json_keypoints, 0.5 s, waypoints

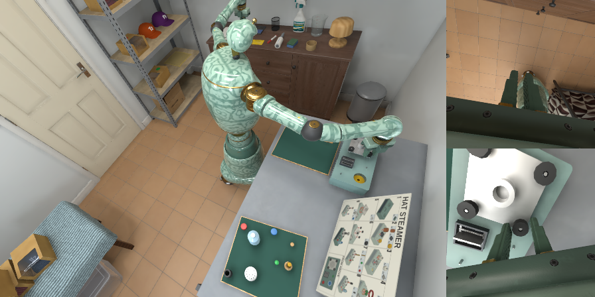R 461 -644 107, 0 0 -100, 96 -27 0, 31. L 364 659 233, -1 0 -100, 62 -78 -1, 11. Base. Camera -218 -971 1072, 4 58 -81, 92 -33 -19
{"right": {"points": [460.4, -644.1, 227.2, 436.3, -636.8, 107.1, 485.2, -650.3, 107.2]}, "left": {"points": [365.0, 658.7, 353.3, 373.5, 647.2, 233.2, 354.4, 671.3, 233.5]}, "base": [0.0, 0.0, 0.000]}

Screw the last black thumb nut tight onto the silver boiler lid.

{"right": {"points": [460.6, -644.2, 227.0, 437.7, -654.1, 106.9, 483.7, -632.8, 107.1]}, "left": {"points": [365.2, 658.9, 353.2, 373.6, 647.3, 233.1, 354.5, 671.4, 233.3]}, "base": [-0.1, 0.0, 0.000]}
